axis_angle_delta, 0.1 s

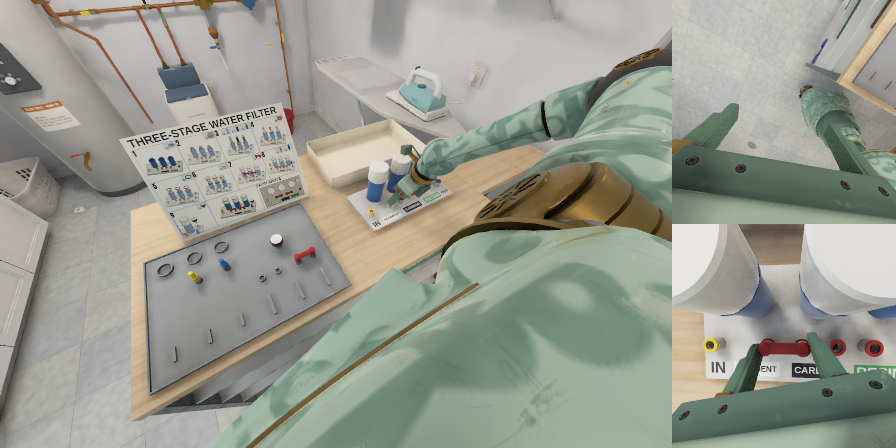R 335 -553 52, 36 -1 -93, -2 -100 1, 58. L 318 465 335, 0 0 -100, 0 -100 0, 110. Base. Head -43 52. Camera 98 -52 575, 44 -42 -79, -69 -73 0

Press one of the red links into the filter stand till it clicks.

right position: 0.0 0.0 0.1; gripper: 7.0
left position: 0.0 0.1 -0.1; rotation: -0.98 0.21 0.05 0.1
base: 0.0 0.0 0.0
head: 0.1 0.0
